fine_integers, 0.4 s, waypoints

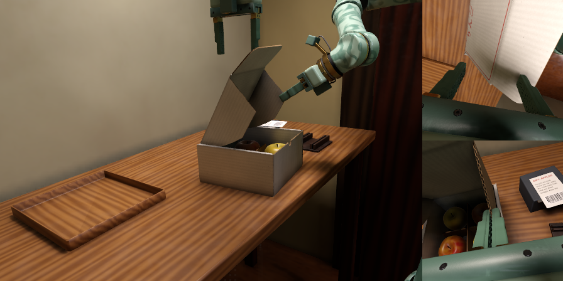R 476 -38 200, 83 -1 -55, -1 -100 0, 2. L 543 104 335, 0 0 -100, -100 1 0, 80. Base. Camera 174 809 352, 52 -80 -29, -85 -53 -6
47637,-3845,19982,27642,-93,14849,189,54317,10374,33515,-22071,22318,37,7984,0,0,0

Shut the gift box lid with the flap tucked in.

47715,-3883,19829,27793,-145,14605,0,52171,10530,28239,-22089,22291,34,7986,-3,-20,4
